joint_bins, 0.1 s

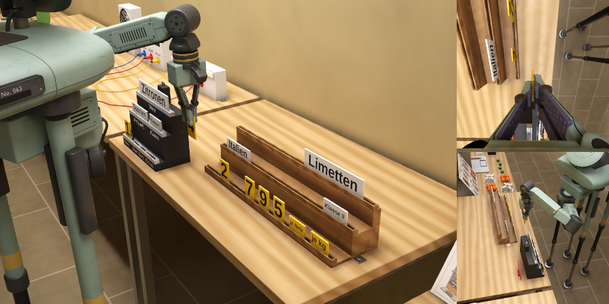R joints -57 107 58 122 58 105 39, 556 -57 999, 1 -1 -100, -92 40 -1, 3. Torso joints 586. Base. Camera -468 -918 1523, 73 53 -43, 57 -82 -4

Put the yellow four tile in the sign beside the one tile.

115 129 126 125 126 130 143 0 128 128 128 128
